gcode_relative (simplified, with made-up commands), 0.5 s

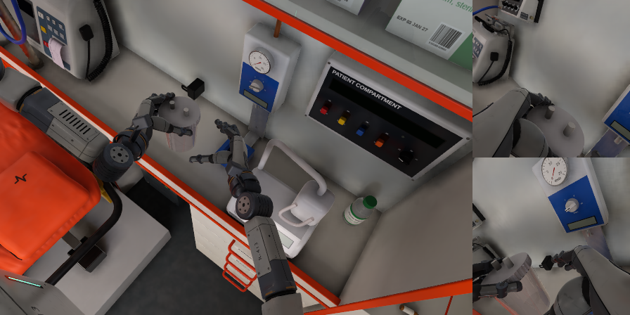R 536 42 205, -7 92 -38, 99 11 8, 96, tips 15 -12 123, 21 106 124, 4 106 125, -13 107 122, -28 104 102. L 531 128 243, 78 -32 -53, -43 -90 -9, 93, tips 15 5 125, 21 -104 125, 4 -101 126, -13 -93 122, -28 -96 107. Camera 218 -222 858, 43 24 -87, 59 -80 7

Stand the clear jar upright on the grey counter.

T1 G91 G1 X0.7 Y44.5 Z-2.5 A0.2 B2.7 C0.1 S96.0
T2 G91 G1 X0.0 Y0.0 Z0.0 A0.0 B0.0 C0.0 S78.5
T2 M100 (ring) -0.1 -3.2 -0.1
